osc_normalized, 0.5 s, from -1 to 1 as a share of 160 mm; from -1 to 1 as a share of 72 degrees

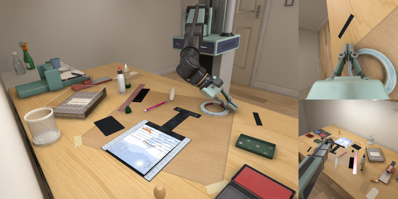R 513 535 26, -35 70 -62, 79 -13 -60, 1. Camera 1151 822 382, -56 -70 -44, -76 64 -5

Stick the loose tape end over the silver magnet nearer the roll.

[0.488, -0.398, 0.079, 0.159, -0.146, 0.094, 1.00]
